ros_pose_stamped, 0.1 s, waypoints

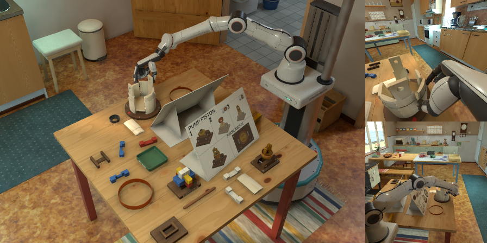R 740 -503 106, 41 45 -79, 73 -68 0, 32, tips 21 31 176, 22 103 178, 9 64 89, -14 61 80, -31 60 72. Base. Camera 1685 1046 1464, -46 -58 -68, -78 62 0
pose: {position: {x: 0.7400, y: -0.5032, z: 0.1059}, orientation: {x: -0.869, y: -0.376, z: -0.293, w: 0.129}}
gripper: {position: 0.0317}
thumb: {thumb_x: 0.0215, thumb_y: 0.0306, thumb_z: 0.1764}
index: {index_x: 0.0222, index_y: 0.1034, index_z: 0.1776}
middle: {middle_x: 0.0089, middle_y: 0.0637, middle_z: 0.0888}
ring: {ring_x: -0.0142, ring_y: 0.0609, ring_z: 0.0796}
little: {little_x: -0.0314, little_y: 0.0597, little_z: 0.0721}
base: {forward: 0.0000, left: 0.0000, turn_left: 0.000}

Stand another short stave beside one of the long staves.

pose: {position: {x: 0.7394, y: -0.5031, z: 0.1047}, orientation: {x: -0.870, y: -0.375, z: -0.293, w: 0.129}}
gripper: {position: 0.0337}
thumb: {thumb_x: 0.0214, thumb_y: 0.0294, thumb_z: 0.1764}
index: {index_x: 0.0222, index_y: 0.1044, index_z: 0.1776}
middle: {middle_x: 0.0089, middle_y: 0.0641, middle_z: 0.0897}
ring: {ring_x: -0.0144, ring_y: 0.0613, ring_z: 0.0793}
little: {little_x: -0.0309, little_y: 0.0597, little_z: 0.0723}
base: {forward: 0.0000, left: 0.0002, turn_left: 0.000}
